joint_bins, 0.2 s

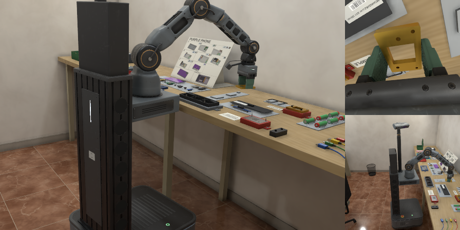R joints 24 40 86 0 53 -1, 536 -215 87, 1 0 -100, 39 92 0, 56. Torso joints 463. Base. Camera -894 -1142 422, 67 68 -29, 72 -69 4

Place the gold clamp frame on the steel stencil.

144 126 132 129 126 140 141 128 128 128 128
